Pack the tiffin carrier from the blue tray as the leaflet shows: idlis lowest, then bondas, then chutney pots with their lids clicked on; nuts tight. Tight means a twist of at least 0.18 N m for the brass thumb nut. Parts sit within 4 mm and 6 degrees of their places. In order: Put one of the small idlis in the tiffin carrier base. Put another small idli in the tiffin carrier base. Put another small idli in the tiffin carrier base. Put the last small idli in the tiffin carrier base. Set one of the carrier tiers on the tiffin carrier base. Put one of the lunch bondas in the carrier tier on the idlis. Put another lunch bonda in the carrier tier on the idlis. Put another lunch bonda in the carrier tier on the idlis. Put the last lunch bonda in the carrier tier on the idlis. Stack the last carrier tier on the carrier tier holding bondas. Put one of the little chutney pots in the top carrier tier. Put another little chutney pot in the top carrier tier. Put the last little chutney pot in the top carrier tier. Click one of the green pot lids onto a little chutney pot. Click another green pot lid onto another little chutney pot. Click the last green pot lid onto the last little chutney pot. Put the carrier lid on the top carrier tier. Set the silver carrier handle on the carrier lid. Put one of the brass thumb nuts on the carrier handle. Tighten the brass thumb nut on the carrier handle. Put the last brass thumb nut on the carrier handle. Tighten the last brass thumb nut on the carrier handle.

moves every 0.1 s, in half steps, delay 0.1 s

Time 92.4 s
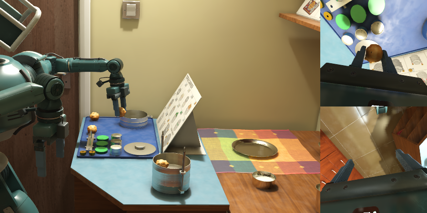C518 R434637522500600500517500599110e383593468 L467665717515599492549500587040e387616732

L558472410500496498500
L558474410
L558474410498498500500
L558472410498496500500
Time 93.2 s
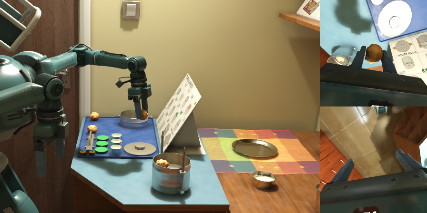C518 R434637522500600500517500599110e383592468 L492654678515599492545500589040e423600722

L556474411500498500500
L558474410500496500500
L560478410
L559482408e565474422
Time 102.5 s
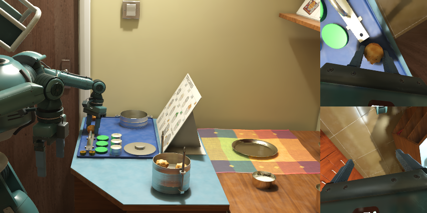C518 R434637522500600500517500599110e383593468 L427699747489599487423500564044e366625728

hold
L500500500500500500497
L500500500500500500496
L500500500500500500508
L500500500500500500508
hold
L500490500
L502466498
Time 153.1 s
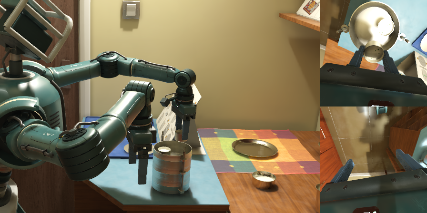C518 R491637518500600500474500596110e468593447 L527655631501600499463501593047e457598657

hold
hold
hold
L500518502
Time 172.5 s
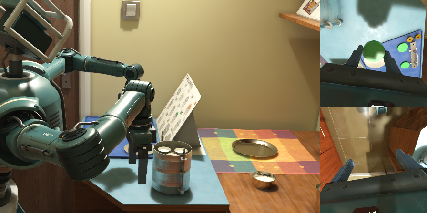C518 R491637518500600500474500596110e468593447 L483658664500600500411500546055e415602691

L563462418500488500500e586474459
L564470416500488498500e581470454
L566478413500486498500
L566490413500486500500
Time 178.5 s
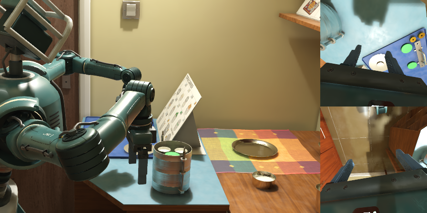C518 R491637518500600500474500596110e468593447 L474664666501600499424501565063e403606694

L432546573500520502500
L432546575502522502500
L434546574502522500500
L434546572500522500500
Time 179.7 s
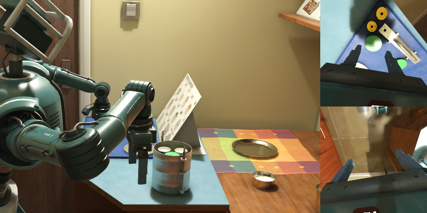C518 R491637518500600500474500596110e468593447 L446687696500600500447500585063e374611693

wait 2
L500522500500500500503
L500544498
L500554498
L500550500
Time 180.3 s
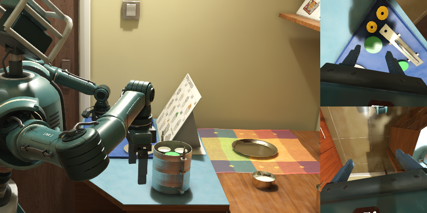C518 R491637518500600500474500596110e468593447 L446693696500600500447500585066e376612693

L500538500
L500526500
L500514500
hold
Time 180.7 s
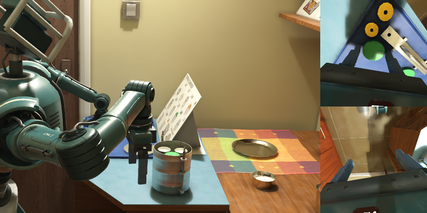C518 R491637518500600500474500596110e468593447 L446701696500600500447500585066e378613694

hold
hold
L500500500500500500460
L500500500500500500460
L500500500500500500460
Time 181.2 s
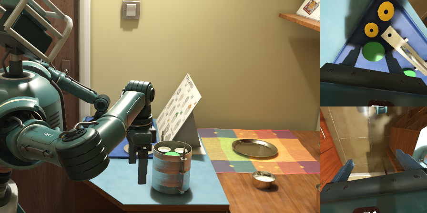C518 R491637518500600500474500596110e468593447 L446701696500600500447500585059e378613694

L500500500500500500460
L500500500500500500490
L500500500500500500490
L500500500500500500490
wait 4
L502476498
L507450493
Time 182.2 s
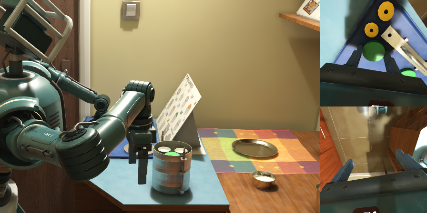C518 R491637518500600500474500596110e468593447 L446701696500600500447500585054e378612694

L529432476
L551428458
L566432446
Re500500500 L572438443e567488506
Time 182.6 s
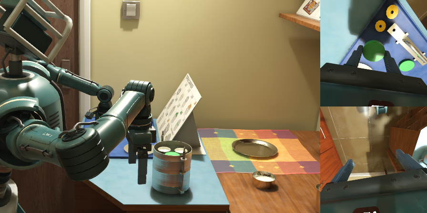C518 R491637518500600500474500596110e468593447 L453686690501600500447500585054e383611694

L575440439
L575440441
L573442439
L575440441
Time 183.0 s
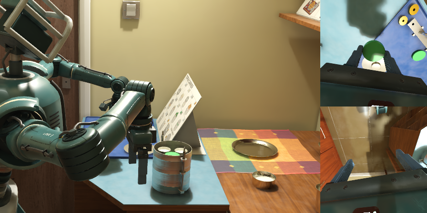C518 R491637518500600500474500596110e468593447 L469673677500600500447500585054e399608695

L575440441
L573440441e586468476
L575440439
L575440439
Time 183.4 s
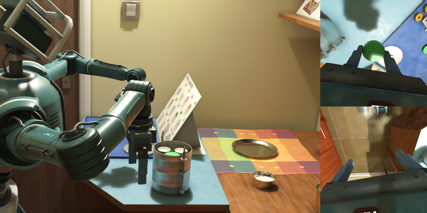C518 R491637518500600500474500596110e468593447 L485660664500600500447500585054e418602690

L577448438
L579458436
L584474431
L586490431
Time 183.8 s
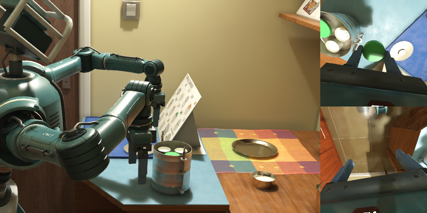C518 R491637518500600500474500596110e468593447 L502650651500600499447500585054e436598679

L586502431e580494426
L583508434
L570516443
L555526457
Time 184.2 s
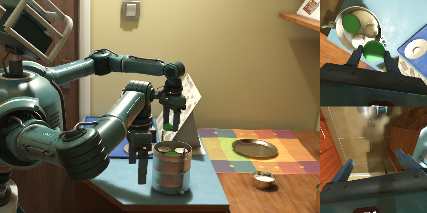C518 R491637518500600500474500596110e468593447 L520650637499600499447500585054e453598663

L537528473
L520524485
L507514495
hold
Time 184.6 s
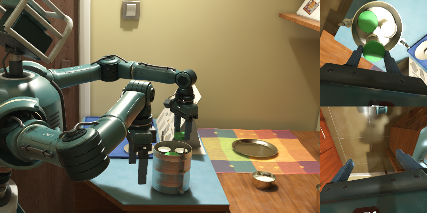C518 R491637518500600500473500596110e468593447 L527655632500600499447500585054e457601658

hold
hold
L500522500
L500544500
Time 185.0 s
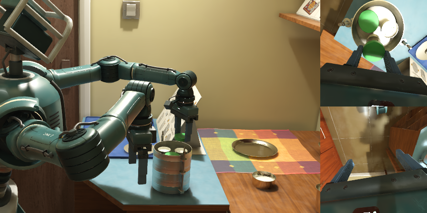C518 R491637518500600500474500596110e468593447 L528657632500600499447501585054e457602658

L500552502
L500544502
L500534500
L500528500e498504500
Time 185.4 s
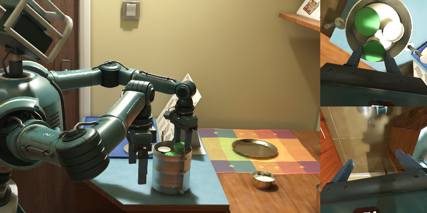C518 R491637518500600500474500596110e468593447 L528667632500600499447501585054e457607658

L500524500e502502498
L500520500e500508500
L500524498
L500530498
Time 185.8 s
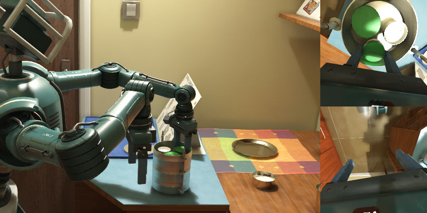C518 R491637518500600500473500596110e468593447 L528669632501600500447501585054e457607658

hold
hold
L500518500
L500508500
L500506500
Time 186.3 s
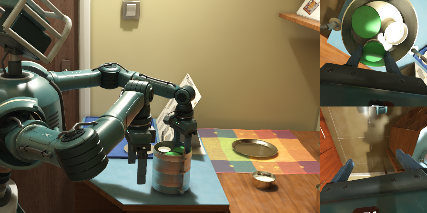C518 R491637518500600500474500596110e468593447 L528669632500600500447501585054e457608658

hold
hold
L500500500
hold
hold
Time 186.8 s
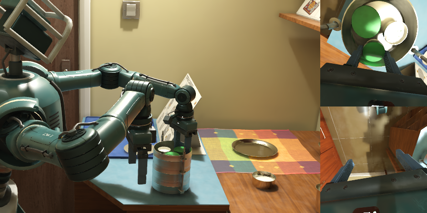C518 R491637518500600500474500596110e468593447 L528669632500600499447501585054e457607658

hold
L500500500500500500510
L500500500500500500508
hold
hold
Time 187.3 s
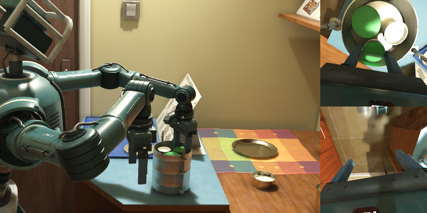C518 R491637518500600500474500596110e468593447 L528669632500600499447501585062e457607658

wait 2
L500478500
L496454502
L486426516500506500500
L472416534500510500500
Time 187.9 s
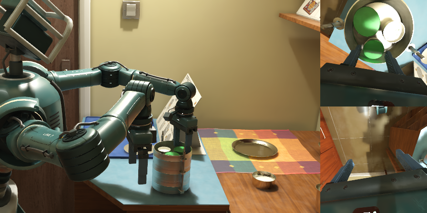C518 R491637518500600500474500596110e468593447 L527663632500600500447501585062e456604660

L452430556500516500500
L438456574500520502500e438474570
L430480585500520502500e430484573
L428496587498520500500
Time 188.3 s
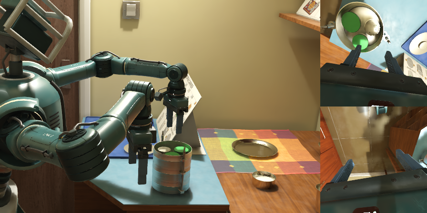C518 R491637518500600500474500596110e468593447 L516650645501600500458500591062e443598673

L428508587498520500500
L428516585500520502500
L429526583500520502500
L429534583500520502500
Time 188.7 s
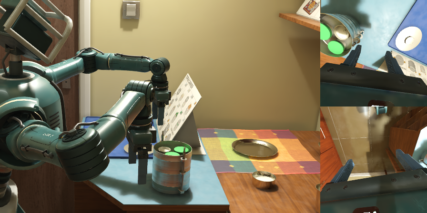C518 R491637518500600500474500596110e468593447 L500652663501600499472501596062e426601686

L431538583500518500500e422512536
L431538581500518500500e423512529
L431536581500520500500
L431538583500520502500
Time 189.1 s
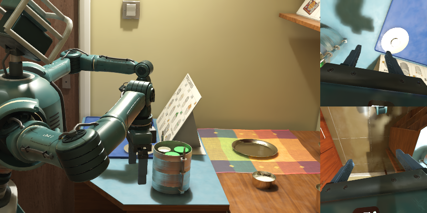C518 R491637518500600500474500596110e468594447 L485660680501600499486501599062e408605693

L431540583502520502500
L431540581502520500500
L431538581500520500500
L431538583500518500500
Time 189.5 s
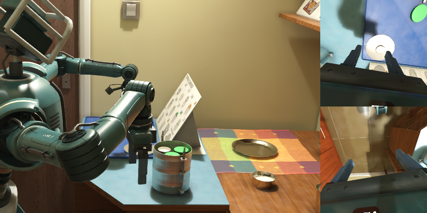C518 R491637518500600500474500596110e468594447 L470668698501600500501500600062e393609695

L431538583500518500500
L431538583502520500500
L433538581502520502500
L435538576500518502500
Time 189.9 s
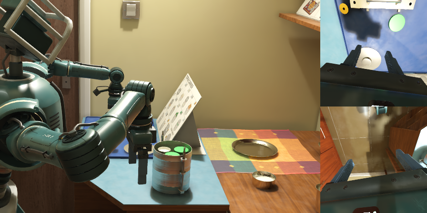C518 R491637518500600500474500596110e468594447 L455676715501600500515500599062e382611694

L443538565500516500500
L456536552500514500500
L474532533
L486526518502504500500
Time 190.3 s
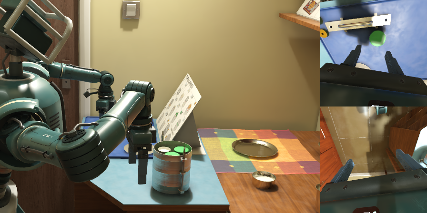C518 R491637518500600500474500596110e468594447 L444684728500600500526500597062e379612694

L495514507
hold
L500500500
hold
Re500492498 L500504500500500500503e504490502
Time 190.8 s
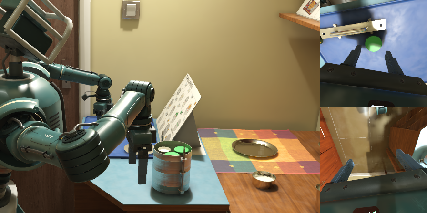C518 R491637518500600500474500596110e468594447 L443687729500600501527499596062e379612694

L500522500
L500542500
L500554500
L500550500
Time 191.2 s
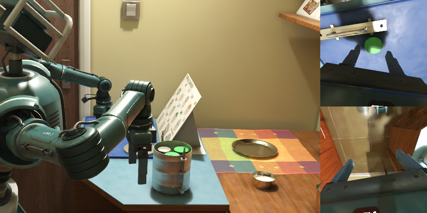C518 R491637518500600500474500596110e468593447 L443693729500600500527500596065e382612694

L500538500
L500526500
L500514500
hold
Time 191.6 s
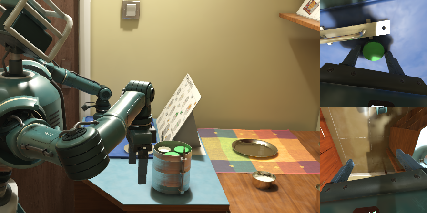C518 R491637518500600500474500596110e468593447 L443700729500600500527499596065e384613695

hold
hold
L500500500500500500460
L500500500500500500460
L500500500500500500460
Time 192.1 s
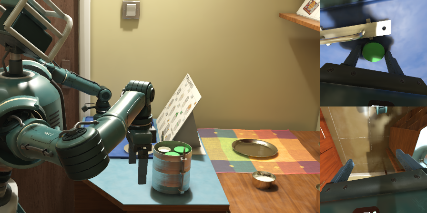C518 R491637518500600500474500596110e468593447 L443701729500600501527499596055e384613695

L500500500500500500460
L500500500500500500490
L500500500500500500490
L500500500500500500490
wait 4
L503476496
L508452487
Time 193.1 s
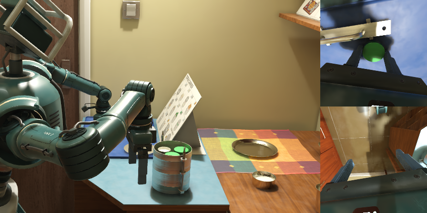C518 R491637518500600500474500596110e468593447 L443699729500600501527499596055e383613694

L526438463500502500500
L541440439500504500500
L553444423500504500500
L556450417498506500500
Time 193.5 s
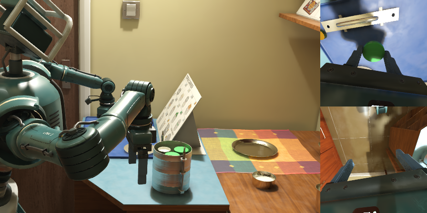C518 R491637518500600500474500596110e468593447 L451686718501600501529499596055e382611694

L558454414498506500500
L560456414500506500500
Re500500500 L560454414500506500500e547488502
L558454416
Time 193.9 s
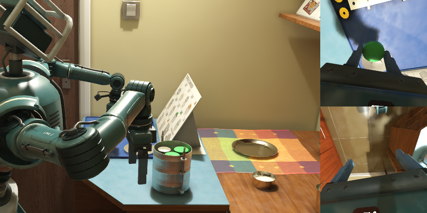C518 R491637518500600500474500596110e468592447 L464676700501600501534499594055e389610695

L558454414498504500500
L558456414498506500500
L558454414500506500500
L558454414500506500500
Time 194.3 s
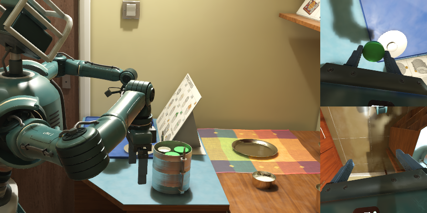C518 R491637518500600500474500596110e468592447 L476666682500600500537499593055e402608694

L558454414500506500500
L558456416498506500500e578476476
L558454416498504500500
L560454414500504500500
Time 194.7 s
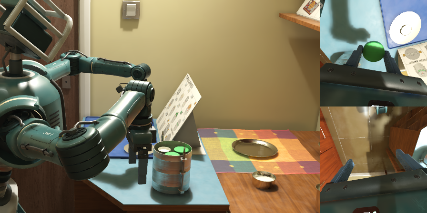C518 R491637518500600500474500596110e468592447 L489656664500600500541500591055e419603690

L558460412500506500500
L560466412500506500500
L562480412500506500500e576482446
L560494412500506498500
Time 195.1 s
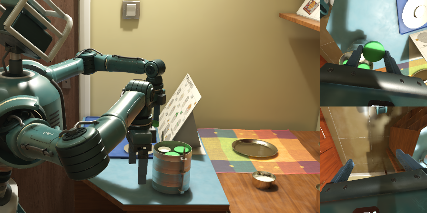C518 R491637518500600500474500596110e468592447 L502650645499600500544500590055e436600680

L551512425500504498500
L539526443
L522528469500502498500
L508526487
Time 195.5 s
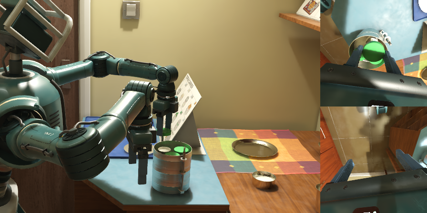C518 R491637518500600500474500596110e468592447 L511653633500600500546500589055e447601671

L502516496
hold
hold
hold
L502522500
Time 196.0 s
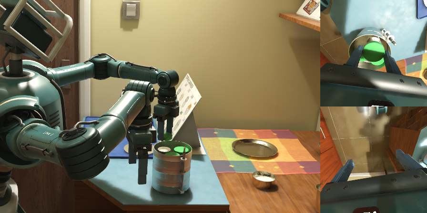C518 R491637518500600500474500596110e468592447 L511655632501600500547500588055e447602671

L502544500
L500552500
L500544500e504514498
L500534500
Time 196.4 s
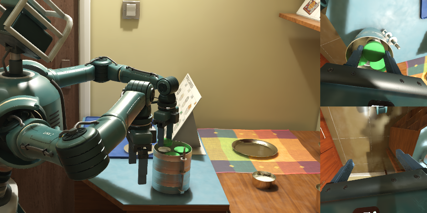C518 R491637518500600500474500596110e468593447 L512664632500600500547500588055e447606671

L500524500
L500522502
L500524500
L500524500
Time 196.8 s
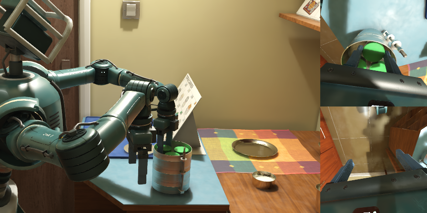C518 R491637518500600500474500596110e468593447 L512669632501600500547500588055e447608671

L500532500
L500532500
L500528500
L500520500
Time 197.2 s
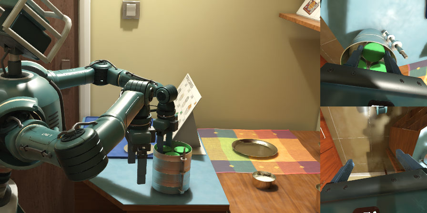C518 R490637518500600500473500596110e468593447 L512669632501600500547499589055e447608671

L500510500
L500508500
hold
hold
